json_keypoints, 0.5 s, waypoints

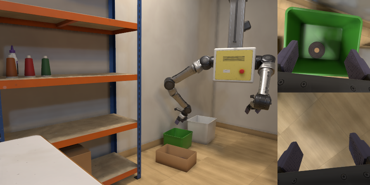R 181 -156 450, 39 33 -86, 64 -77 0, 94. L 136 493 280, 12 51 -85, 98 -22 0, 94. Base. Camera -1910 -143 871, 87 47 -14, 48 -88 0
{"right": {"points": [134.3, -195.6, 553.0, 144.6, -111.9, 450.3, 218.0, -199.2, 449.9]}, "left": {"points": [122.0, 431.8, 382.6, 191.5, 480.6, 280.4, 80.3, 505.6, 280.3]}, "base": [0.0, 0.0, 0.000]}

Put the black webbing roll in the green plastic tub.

{"done": true}
